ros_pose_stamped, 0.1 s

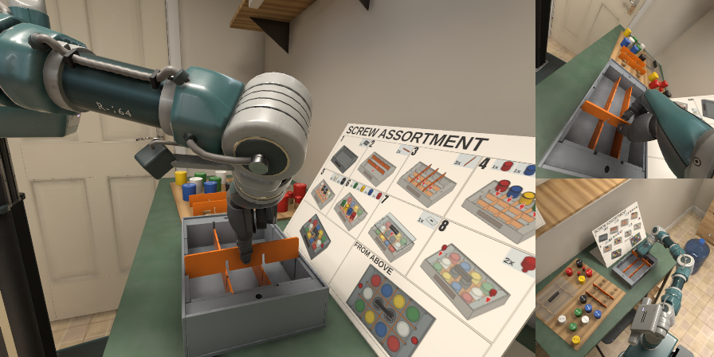R 403 -559 963, 7 6 -100, 21 97 7, 0, tips 15 40 124, 16 53 125, 7 45 63, -10 43 56, -22 41 51. Base. Camera 284 -881 1162, 42 88 -25, 91 -42 3
pose: {position: {x: 0.4027, y: -0.5594, z: 0.9628}, orientation: {x: 0.107, y: 0.993, z: 0.034, w: 0.030}}
gripper: {position: 0.0000}
thumb: {thumb_x: 0.0150, thumb_y: 0.0401, thumb_z: 0.1243}
index: {index_x: 0.0164, index_y: 0.0534, index_z: 0.1253}
middle: {middle_x: 0.0067, middle_y: 0.0454, middle_z: 0.0629}
ring: {ring_x: -0.0097, ring_y: 0.0434, ring_z: 0.0556}
little: {little_x: -0.0219, little_y: 0.0414, little_z: 0.0507}
base: {forward: 0.0000, left: 0.0000, turn_left: 0.000}

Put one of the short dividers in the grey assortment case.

pose: {position: {x: 0.4032, y: -0.5587, z: 0.9608}, orientation: {x: 0.103, y: 0.994, z: 0.035, w: 0.023}}
thumb: {thumb_x: 0.0160, thumb_y: 0.0478, thumb_z: 0.1212}
index: {index_x: 0.0175, index_y: 0.0457, index_z: 0.1228}
middle: {middle_x: 0.0067, middle_y: 0.0449, middle_z: 0.0630}
ring: {ring_x: -0.0099, ring_y: 0.0428, ring_z: 0.0556}
little: {little_x: -0.0214, little_y: 0.0410, little_z: 0.0516}
base: {forward: -0.0002, left: -0.0002, turn_left: 0.000}
